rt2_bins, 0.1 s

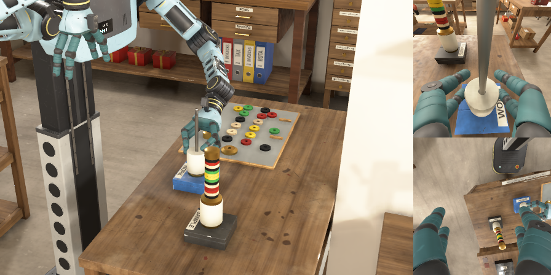R 344 -379 452, 0 0 -100, 0 100 0, 112, tips 19 -66 131, 19 66 131, -19 66 131, -19 -66 131. L 471 -83 120, 15 -86 -49, -98 -17 1, 36, tips 18 26 131, 19 -26 131, -19 -33 132, -19 33 132. Base. Camera 1265 -1345 953, -45 76 -47, 85 52 1

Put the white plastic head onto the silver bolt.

0 128 128 128 128 128 128 0 128 128 128 128 128 128 128 128 128 128 128 128 128 128 128 128 128 129 166 128 130 128 128 126 128 128 127 128 128 129 129 128 128 128
